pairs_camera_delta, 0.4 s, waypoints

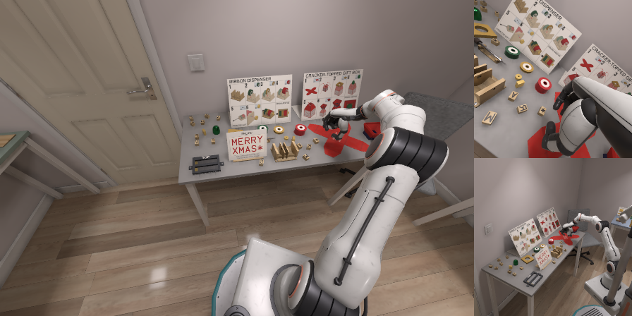R 511 -133 894, -1 65 76, -27 -73 63, 18, tips 24 38 154, 24 93 156, 9 62 104, -14 57 93, -30 56 84. Base. Camera 722, 0 -64 -77

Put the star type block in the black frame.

position x=-1 y=-16 z=+82 rotation rx=+1.2 ry=+0.1 rz=+0.0 grip=-1 thumb thumb_x=+1 thumb_y=+1 thumb_z=+1 index index_x=+0 index_y=+1 index_z=+1 middle middle_x=+0 middle_y=+0 middle_z=+0 ring ring_x=+0 ring_y=+0 ring_z=+1 little little_x=+0 little_y=+0 little_z=+1
